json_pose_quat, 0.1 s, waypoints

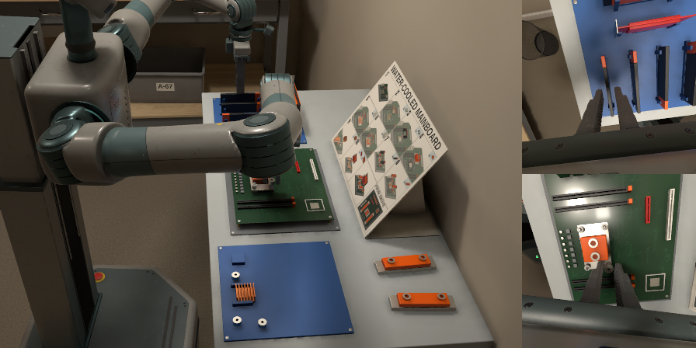R 500 -33 920, 0 -1 -100, 99 -14 0, 21. L 403 425 923, 0 0 -100, 11 -99 0, 23. Base. Camera 444 -1229 1863, 2 79 -61, 100 0 4
{"right": {"position": [0.500, -0.033, 0.920], "rotation": [0.002, 0.755, 0.656, -0.001], "gripper": 0.021}, "left": {"position": [0.403, 0.425, 0.923], "rotation": [0.000, 0.999, 0.053, -0.001], "gripper": 0.023}, "base": [0.000, 0.000, 0.000]}

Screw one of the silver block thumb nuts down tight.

{"right": {"rotation": [-0.001, 0.615, 0.789, -0.003]}, "left": {"position": [0.403, 0.425, 0.922]}, "base": [0.000, 0.000, 0.001]}
